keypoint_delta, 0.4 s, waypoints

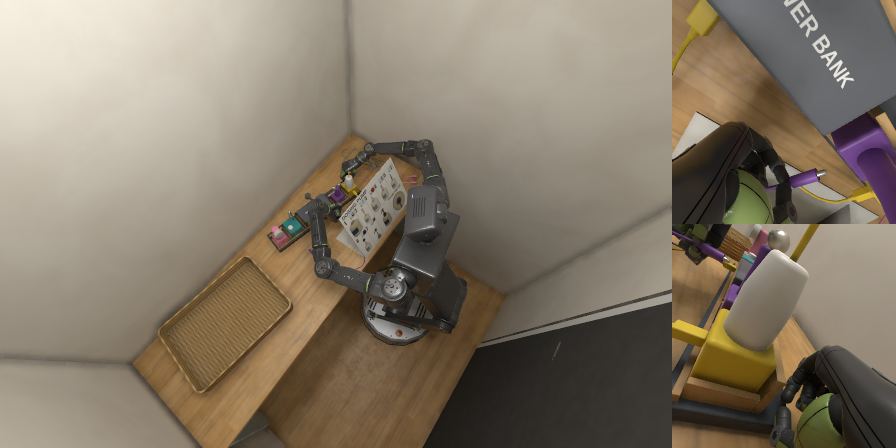R -39 1425 1001, -27 94 -21, -89 -32 -32, 0, tips 17 37 107, 19 57 108, 7 43 75, -10 40 66, -21 39 59. L -60 1359 780, 76 35 55, 20 -93 32, 0, tips 16 -37 106, 19 -51 108, 7 -45 63, -10 -43 56, -22 -42 51. Base. Camera 1449, -6 89 45, 100 7 0

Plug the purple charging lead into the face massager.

R500500500t500500500i500500500m500500500r500500500l500500500 L535523518486508513487508510t503485492i503513490m500500500r500501501l501501501 B500500500
